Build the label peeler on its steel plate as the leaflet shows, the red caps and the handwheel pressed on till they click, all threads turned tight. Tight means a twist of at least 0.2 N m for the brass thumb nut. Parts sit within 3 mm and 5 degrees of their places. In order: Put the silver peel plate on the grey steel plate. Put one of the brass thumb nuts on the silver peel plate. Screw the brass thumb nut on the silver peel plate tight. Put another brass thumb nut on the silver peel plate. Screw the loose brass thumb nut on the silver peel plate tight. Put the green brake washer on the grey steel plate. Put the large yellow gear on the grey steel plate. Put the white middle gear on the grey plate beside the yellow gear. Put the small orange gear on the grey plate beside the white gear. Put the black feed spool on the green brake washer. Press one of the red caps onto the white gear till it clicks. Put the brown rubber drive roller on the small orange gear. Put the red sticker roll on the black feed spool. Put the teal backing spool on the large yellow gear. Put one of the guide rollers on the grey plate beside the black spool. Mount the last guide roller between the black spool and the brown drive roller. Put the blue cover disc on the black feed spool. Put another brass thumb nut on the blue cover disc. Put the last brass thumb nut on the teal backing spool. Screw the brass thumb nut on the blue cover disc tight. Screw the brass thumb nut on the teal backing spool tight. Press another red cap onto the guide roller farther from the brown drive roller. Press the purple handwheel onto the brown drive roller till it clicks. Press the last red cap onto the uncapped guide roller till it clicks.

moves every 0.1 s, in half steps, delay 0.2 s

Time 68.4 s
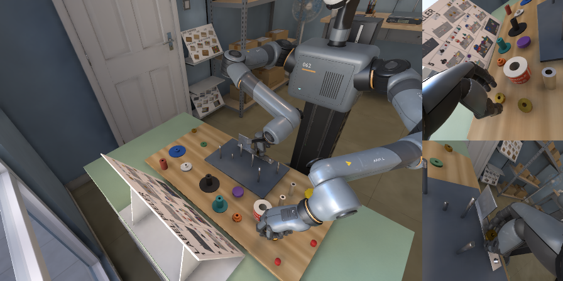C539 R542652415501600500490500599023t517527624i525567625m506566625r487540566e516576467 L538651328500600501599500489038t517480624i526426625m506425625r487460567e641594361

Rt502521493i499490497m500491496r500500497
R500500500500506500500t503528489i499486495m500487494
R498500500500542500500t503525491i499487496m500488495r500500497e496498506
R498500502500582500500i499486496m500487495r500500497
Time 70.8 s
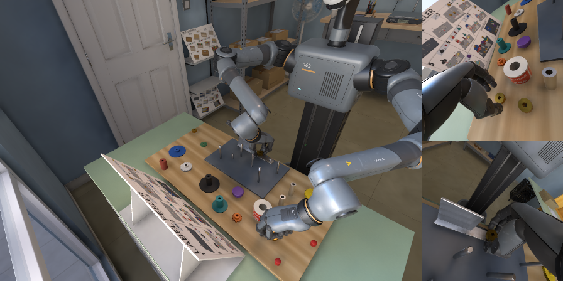C539 R541652415501600500580499560031t516524623i526571625m506571624r487540564e509577481 L538651328500600501599500489038t517480624i526426625m506425625r487460567e641594361

R502500498500412502500t501504500i500495500m500495500e525494456
R502500500502416502500
R500498500502448502500t500503500i500495500m500495500
R500498500500482500500t500503500i500496500m500496500
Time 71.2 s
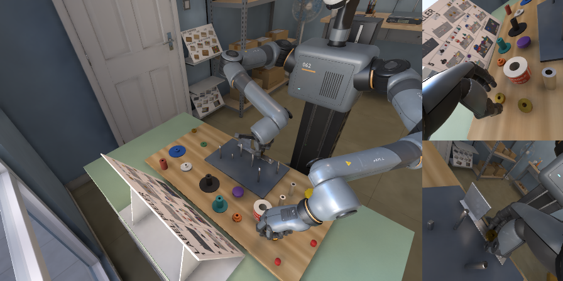C539 R541652415501600500526500596026t517526623i525568625m506568625r487540567e514577470 L538651328500600501599500489038t517480624i526426625m506425625r487460567e641594361

Ri500499500m500499500
Rt500499500i500498499
R500500500500508502500t501512497i499492498m500493497r500500499
R500502500500546502500t503525491i499485495m500487494r500500497
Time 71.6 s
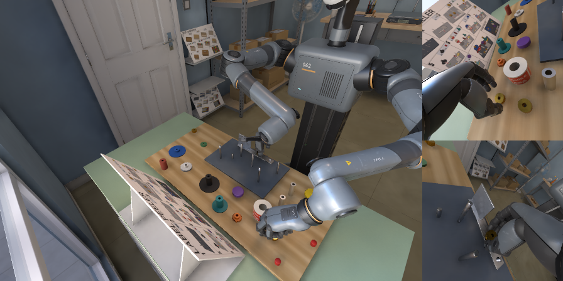C539 R541652415501600500511500599022t517528623i525566625m506565625r487540567e516577468 L538650328500600501599500489038t517480624i526426625m506425625r487460567e641594361

R498502500498588500500t504530488i499483494m500484493e480500533
R498500502498608500500t504527489m500486494r500500497
R498500502500610500500t503526490i499485495r500500497e470496560
R498500502500610498500t504524491m500487495r500500497
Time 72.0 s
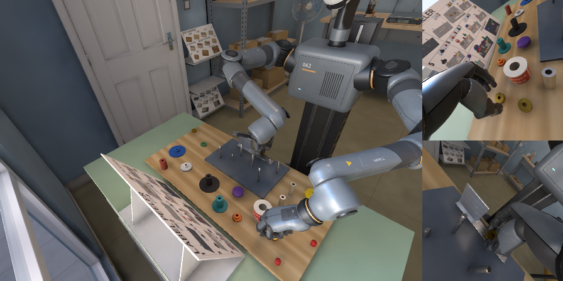C539 R541652415500600500552500585017t516530623i525564624m506564624r487540564e513577471 L538651328500600501599500489038t517480624i526426625m506425625r487460567e641594361

R498500502498612500500t504522492i499487496m500488496r500500497e469486584
R498500502498612500500t504520493i499488496m500489496r500500497
R498500502498604500500t502515496i499491498m500492497e483472585
R498500500498568498500t500505499i500497499m500497499r500500501
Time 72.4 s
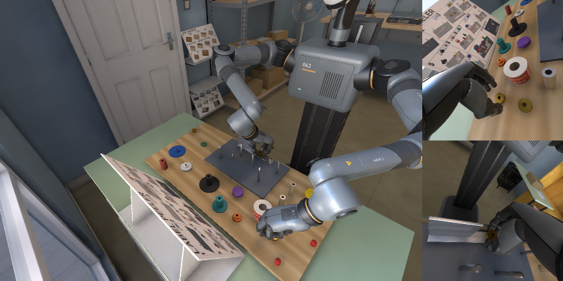C539 R541652416499600501598501519018t516530623i525564624m506564624r487540560e507576486 L538650328500600501599500489038t517480624i526426625m506425625r487460567e641594361

R498500500498526498500t499500500i500500499m500501500
Rt500499500i500501500
R498502500500494500500t500498500i500501500m500501500
R500500500500462500500i500502500m500502499
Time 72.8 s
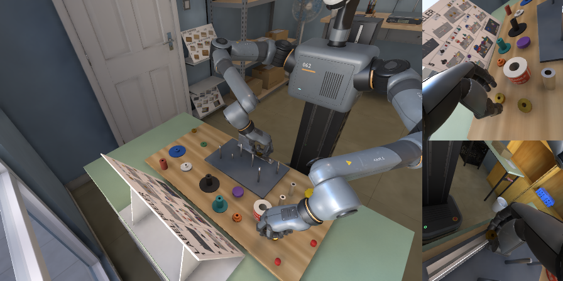C539 R541652416500600500598500478020t516529623i525566624m506566625r487540561e505572498 L538650328500600501599500489038t517480624i526426625m506425625r487460567e641594361

R500500498500430500500t500495500i500504500m500504500r500500501e509520441
R500502498502414500500m500505499r500500503
R500500498500410502500t501496500m500504500r500500504e521512423
R502500498500410502500m500501500r500500504
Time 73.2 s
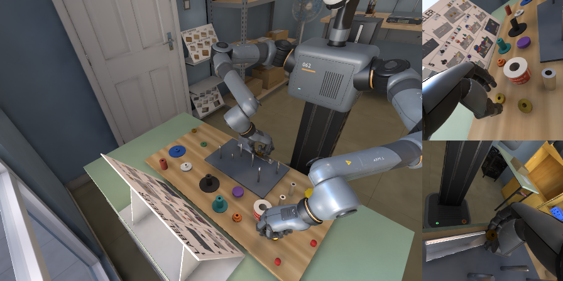C539 R541652416501600500599499513027t516526623i526569625m506569624r487540561e505575492 L538650328500600501599500489038t517480624i526426625m506425625r487460567e641594361

R502498498502412500500r500500503
R502500500502410500500e528504438
R502500500500410502500t500502501i500497500m500498501
R502498498500410502500t500504501i499495500m500496501
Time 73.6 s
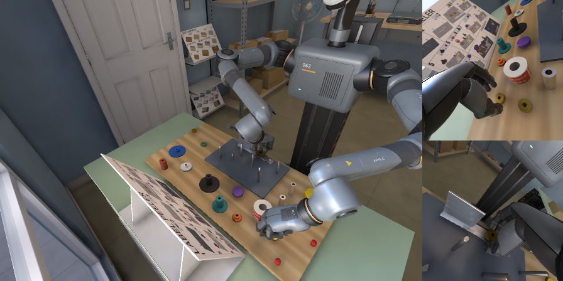C539 R541652416501600500570499572031t517523623i526571625m506571624r487540566e510578478 L538650328500600501599500489038t517480624i526426625m506425625r487460567e641594361

R502500500500416502500i499495500m500495500e520496467
R502500500500448502500t500505500i499495500m500494500
R502500500500480502500t500504499i500497499m500497499
Rt501514496i499493498m500493497r500501498
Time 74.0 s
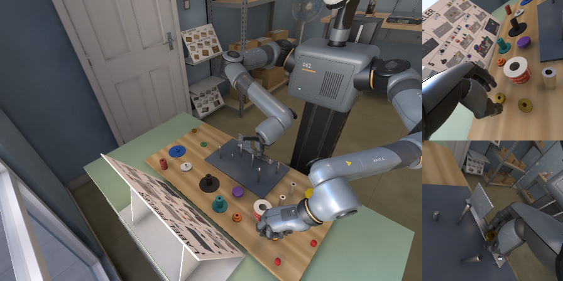C539 R541652415501600500514500599024t517527624i525567625m506567625r487540566e515578469 L538650328500600501599500489038t517480624i526426625m506425625r487460567e641594361

Rt502521492i499489496m500490495r500500497
R500500500500510500500t502523492i499488496m500490495
R498498502500548500500t502522492i499487496m500489496r500500497
R498498502498588500500t503524491i499486496m500488495r500500497e480500531
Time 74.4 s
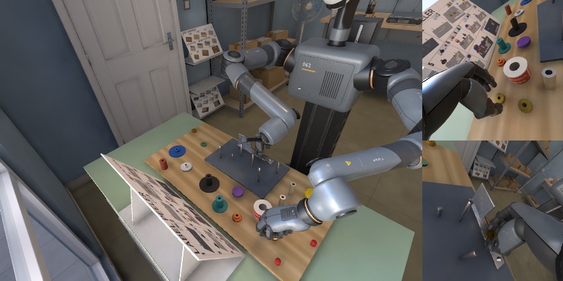C539 R542653415500600500511500599018t517530623i525565624m506565624r487540564e516577468 L538651328500600501599500489038t517480624i526426625m506425625r487460567e641594361

R498500502498606500500i499487496
R500498502500610500500t504523492i499488496m500489496r500500497e470496560
R500498502500612500500t504521492
R500500502498612500500t504520493i499489497m500490496r500501497e469484586
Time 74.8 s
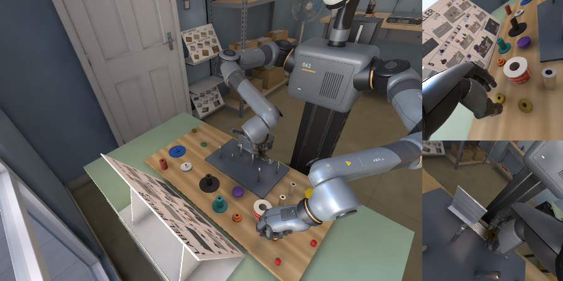C539 R541652416500600500569500573018t516531623i525565624m506565624r487540561e512578474 L538651328500600501599500489038t517480624i526426625m506425625r487460567e641594361

R500500502498612500500t503519494i499490497m500491497
R500498502498604498500t502514496i499492498m500493498e483472585
R500498500498566498500t500505499i500497499m500498499r500500501
R500500500498526500500t500499500i500501500m500500499r500499501
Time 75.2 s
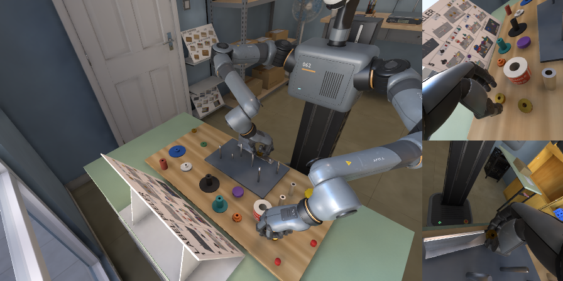C539 R541652416499600501600501498018t517530623i525565624m506565624r487541558e506575491 L538650328500600501599500489038t517480624i526426625m506425625r487460567e641594361

Rt500499500m500501500
R498500500500494500500t500499500i500502500m500502500
R498500500500462500500t500498500i500502500m500502500
R500500498500428500500t500496500i500504500m500504500e509522441
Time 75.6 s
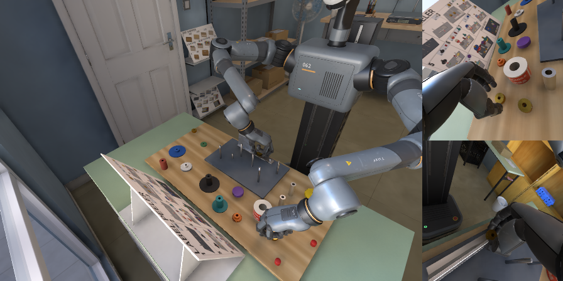C539 R541652416500600500598500479022t516528623i525567625m506566624r487540559e505572498 L538650328500600501599500489038t517480624i526426625m506425625r487460567e641594361

R500502498500414500500
R502500498502412500500r500500501e520518429
R502500500502410500500t501498500i500500499r500500504
R502498498500410500500i500499500r500500505e528504430
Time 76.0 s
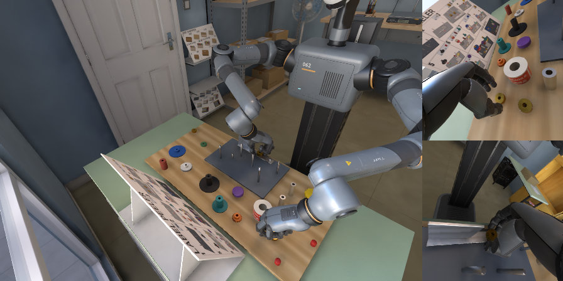C539 R541652416500600500596500530029t516525623i526571625m506570624r487540559e506576489 L538651327500600501599500489038t517480624i526426625m506425625r487460567e641594361

R502500498500410502500r500500505
R502500500502410502500t500502500m500498500r500500505
R502500500502410502500t500504500i500496500m500495500r500500503e525498456
R502498498500416502500i500495500
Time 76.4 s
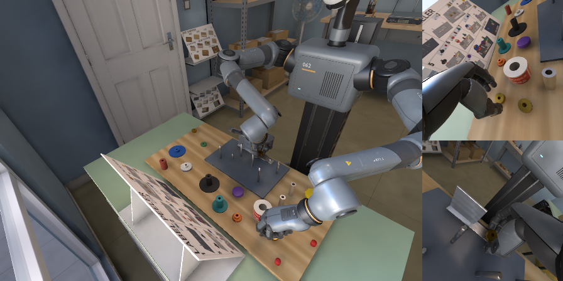C539 R541653415501600500556500583030t517524623i526570625m506570624r487540564e511578475 L538651328500600501599500489038t517480624i526426625m506425625r487460567e641594361

R500498500500448502500t500504500m500495500
Ri500496500m500499500
R500500500500498500500t500503500i500501500m500501500
Rt501506499i500496499m500496499
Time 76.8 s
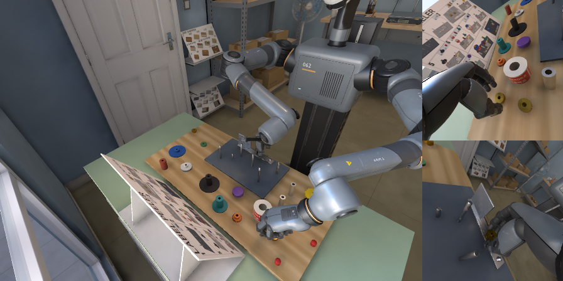C539 R542652415500600500511500599022t517528623i525567625m506566625r487540566e515578468 L538650328500600501599500489038t517480624i526426625m506425625r487460567e641594361

R500500500500508500500t502519494i499489497m500490496r500500497
R498500502500546502500t502522492i499486496m500487495
R498500502498588502500t502521493r500500497e480498533
R498500502498608500500t502519494m500490496r500500497
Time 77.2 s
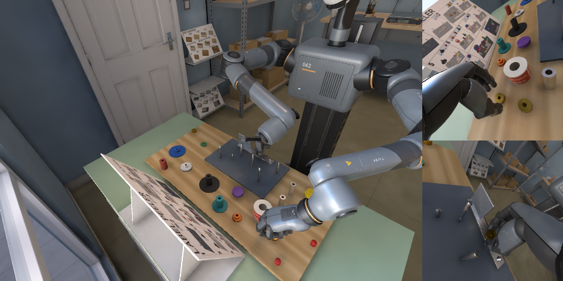C539 R542652415500600500517500598019t517530623i525565625m506564624r487540565e515578468 L538651328500600501599500489038t517480624i526426625m506425625r487460567e641594361

R498500502500612498500t503520493m500489496r500500497e470494560
R498500502500612498500t503521493
R498500500498610500500t504522492i499488496r500500497
R500500502498612500500t504520493e475476588
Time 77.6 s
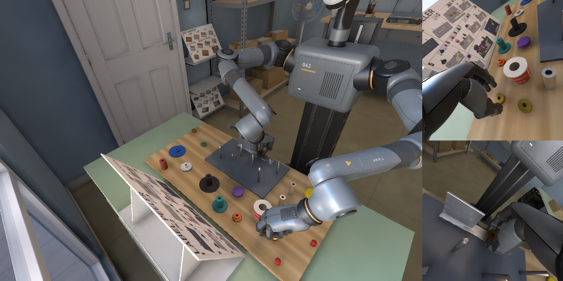C539 R541652416500600501582500557018t516530623i525565624m506564624r487540561e510577478 L538651328500600501599500489038t517480624i526426625m506425625r487460567e641594361

R500500502498604500500t503515496i499491498m500492497
R500500500498566498500t501505499i500497499m500497499r500500501
R498500500498526498500t499500500i500501500m500501500r500500502
R498500500500506500500t500499500i500501500
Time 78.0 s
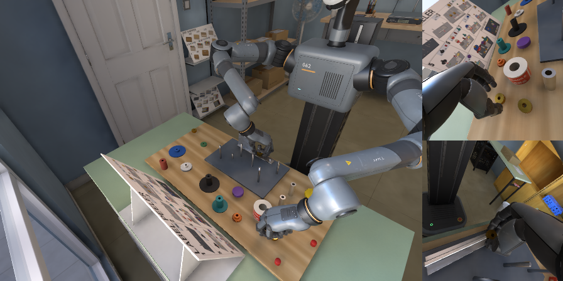C539 R541652416500600500599500484018t516530623i525565625m506564624r487540559e505573495 L538650328500600501599500489038t517480624i526426625m506425625r487460567e641594361

R500500500500494500500t500498500i500502500m500502500
R500502498500462500500t500498500i500502500m500502500
R500502498500430500500t500496500i500504500m500504500e509520443
R500500498500414500500
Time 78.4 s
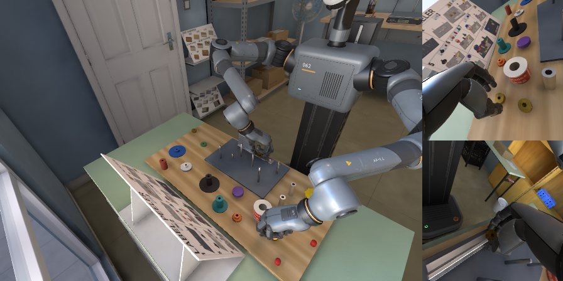C539 R541652416500600500599500484023t516528623i525567625m506567625r487540561e505573498 L538650328500600501599500489038t517480624i526426625m506425625r487460567e641594361

R500500498502410500500i500502500m500503500e522512425
R502500500502410502500r500500503
R502500500500412502500
R502500498500412500500t501499500r500500503e527504444
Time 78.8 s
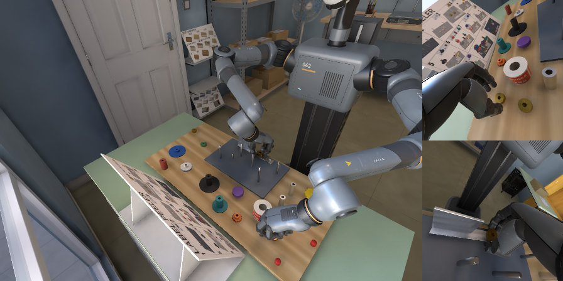C539 R541652416501600500589499546030t516524623i526571625m506570624r487540561e507577485 L538651328500600501599500489038t517480624i526426625m506425625r487460567e641594361

R502500498502410502500t501502500i500497500m500497500r500500504
R502498498502410502500t501504500i499494500m500495500r500500503
R502498500500416502500m500495500e520492469
R502500500500448502500t500504500i499495500m500495500
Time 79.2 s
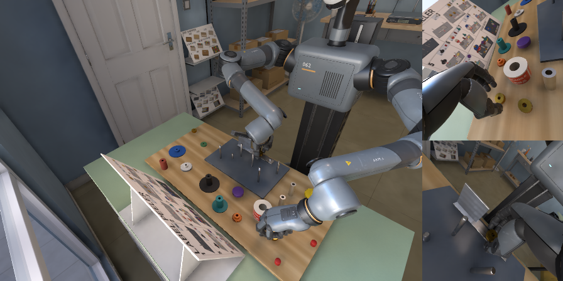C539 R541653415501600500542499591028t517525623i526569625m506570625r487540566e513578472 L538651328500600501599500489038t517480624i526426625m506425625r487460567e641594361

R500500502500482502500t500503500i500499499m500499500
R498500500t500499500i500497499
R500500500500500500500t501511497i499492498m500495498r500500499
R500500500500508500500t502520494i499487497m500489496r500500497
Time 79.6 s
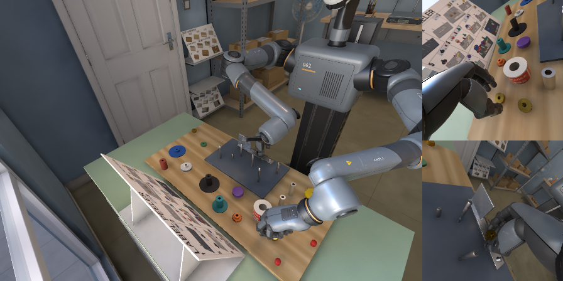C539 R542652415500600500511500599022t517528624i525566625m506566625r487540567e516577468 L538650328500600501599500489038t517480624i526426625m506425625r487460567e641594361

R500500500500546500500t502520494m500490496
R498500500500588500500i499488496m500490496r500500497e480506533
R498500500498606500500m500491497r500500497
R498500500498610500500t502517495i499489497r500500497e468496564
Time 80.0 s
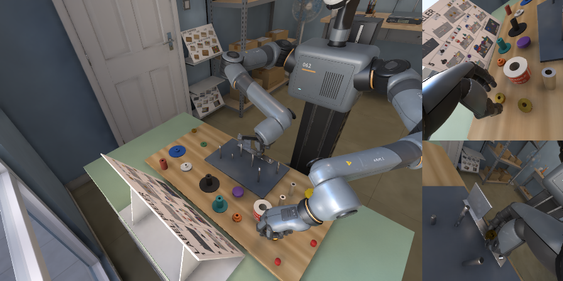C539 R542652415500600500534500594018t517530623i525565625m506564624r487540564e515578469 L538650328500600501599500489038t517480624i526426625m506425625r487460567e641594361

R498500500498612500500t503518494i499489497r500500497e468486572
R498502500498612500500t503519494i499488497m500490496r500500497
R498500502498612498500t503518494m500491496e475478588
R500500502498604498500t502513496i499491497m500493497
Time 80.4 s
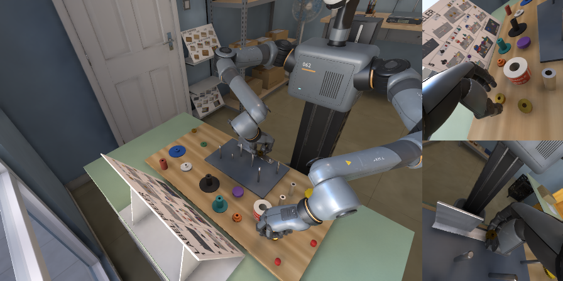C539 R541652416499600500592500539018t516530623i525565625m506564624r487540560e508577482 L538650328500600501599500489038t517480624i526426625m506425625r487460567e641594361

R500500500498566500500t501504499i500497499m500498499r500500501
R498500500498526500500t500499500i500501500m500501500
Rt500499500i500502500m500501500
R498502498500492500500t500498500i500502500m500502500
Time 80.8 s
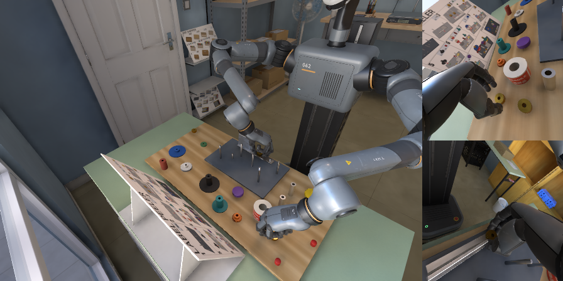C539 R542652416500600500598500479019t516529623i525565625m506565624r487540559e505573498 L538650328500600501599500489038t517480624i526426625m506425625r487460567e641594361

R500502498500454500500t500498500i500502500m500502500
R500500498500412500500t500496500i500504500m500505500r500500501e512524429
R500500498502392500500i500504499r500500504
R502500498502390500500t501497500i500502499r500500505e529514408
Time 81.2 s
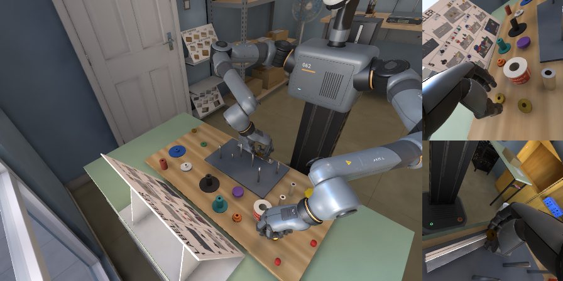C539 R541652416500600499600500501024t516527623i525568625m506567624r487540560e505574496 L538650328500600501599500489038t517480624i526426625m506425625r487460567e641594361

R504500500502388500500m500501500r500500505
R502500500502388502500t501503500i500498500m500497500e534506430
R502500500500390502500t500504500i500497500m500495500r500500502
R502500498500398502500i500497500m500495500e527494454
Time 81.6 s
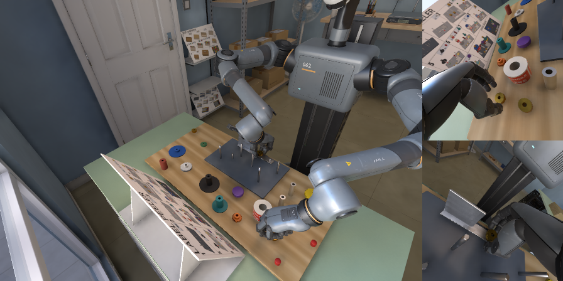C539 R541653415501600500566499575031t517524623i526571624m506571625r487540565e510578478 L538651327500600501599500489038t517480624i526426625m506425625r487460567e641594361

R502498500502434502500t500503500i500496500m500495500
R500498500t500502500i500501500m500496500
R498500500500496502500t500499500i500499500m500499500
R498500500t501505499i500498500m500497499r500500499
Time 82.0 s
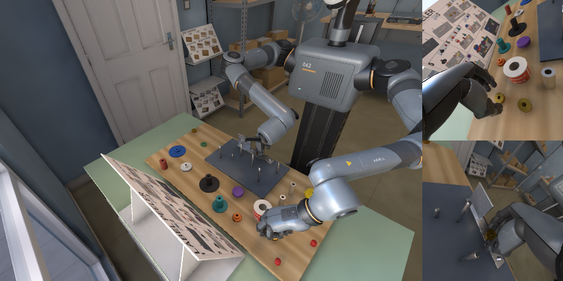C539 R542652415501600501513499599023t517528623i526569625m506565625r487540567e515578468 L538651328500600501599500489038t517480624i526426625m506425625r487460567e641594361

R498500500500508500500t501508498i500495499m500496498r500500498
R498500500498546500500t501509498m500495498r500500497
R498500502498586500500t501509498i500496499m500494498e478504533
R498500502500606500500t501509498i500496499m500493498r500500498
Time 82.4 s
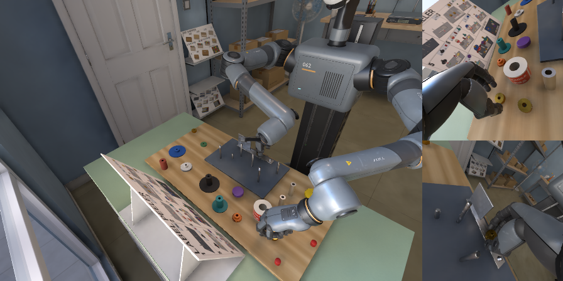C539 R542653415500600501519499598020t517529623i525567624m506565624r487540565e515578468 L538650328500600501599500489038t517480624i526426625m506425625r487460567e641594361

R498500502500610500500t501510497i500496499r500501498e470494562
R498500502498612500500t502511497i500495499m500492497
R500500502498612500500t503512497m500491497r500501498e469486586
R500500500498612498500t505514497m500487495e475476590
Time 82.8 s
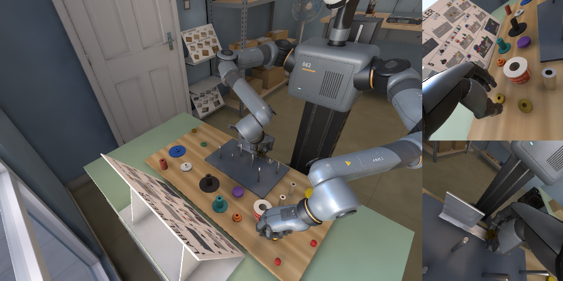C539 R541652416500600500582500557020t515530623i525566624m506566625r487541563e510578478 L538651328500600501599500489038t517480624i526426625m506425625r487460567e641594361

R498500498498604498500t505511497i500497499m500487495
R497500490496568500500t501505499i500501500m500493498r500500501 L502502496
R495500482496530500500t497499500i500504501m500497499
Rt496496500i500505501m500498499
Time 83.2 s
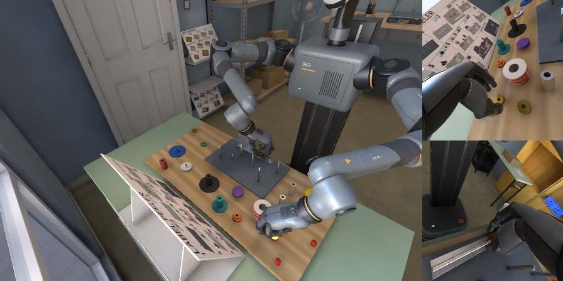C539 R542652418501600501599499486020t517531623i525562623m506573627r487541561e505574496 L538650329500600500599500489038t517480624i526426625m506425625r487460567e641594361

Rt498496500i500505501m500499499
Rt498497500i500504500m500498499 L500504496
R493500482496500502500t498497500i500502500
R493500484496474502500m500495498 L498504496
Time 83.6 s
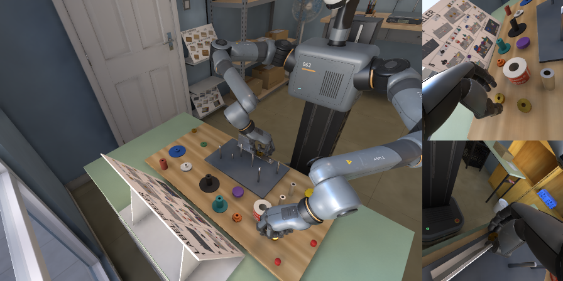C539 R542652418501600502598499481029t514527623i525567624m506577627r487541562e504574499 L538650328500600501599500489038t517480624i526426625m506425625r487460567e641594361

R491500485496446502500m500493498e507514453
R493502488498432500500i500499500e512512439 L496504498
R498500494500428500500t504502501i500499501m500492497r500499504e516510437
R500500500500426502500t504504501i500497501m500495498
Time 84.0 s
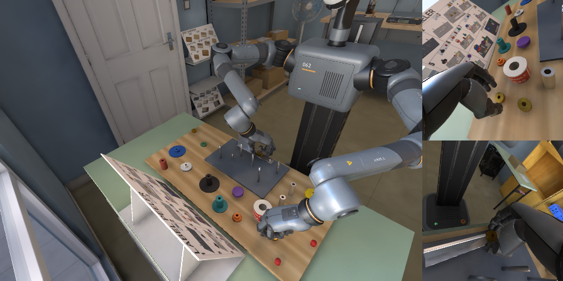C539 R542652416501600500600499508032t513524623i526569624m506578627r487541562e505576493 L539651327500600501599500489038t517480624i526426625m506425625r487460567e641594361

R500500500500430500500i500496501r500499504
R498500500506456492500t501505500i500500499m500501500
R496502498509484487500t500505500i500501499
R496502498507498490500t500501499i500497499m500499500
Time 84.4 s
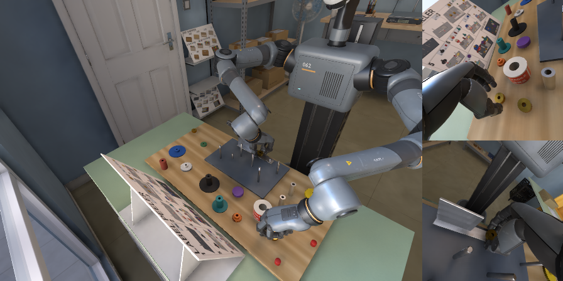C539 R541652415502600501583498556025t517528624i525567625m506571625r487540566e509578481 L538650328500600501599500489038t517480624i526426625m506425625r487460567e641594361

Rt501511496i499489498m500494498r500500498
Rt502518494i499485497m500490497r500500497
hold
R502500500500502500500t503521493i499486496m500493498r500500497 L500502500
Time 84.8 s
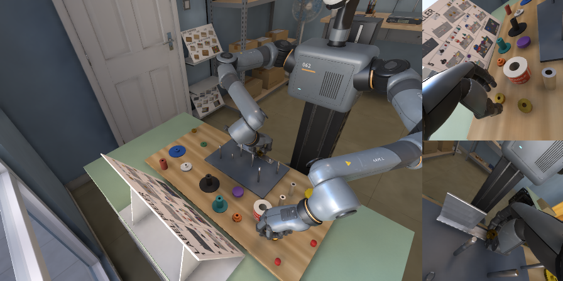C539 R541653415508600505581491558020t516531623i525566625m506569624r487540566e510581478 L538651328500600501599500489038t517480624i526426625m506425625r487460567e641594361

R502498500500516500500t504525490i499484495m500492497r500500497e495494510 L500516500
R504498500500530500500t505527489i499483494m500491496 L502530500498500500500t500496500i500503500m500503500
R504498500500538500500t506530487i498481494m500489496r500500497 L502532500t500491500i499508500m500509500
R504498500498540500500t507534484i498480492m500487494r500500497e486494533 L504526500t500489500i499512500m500512500
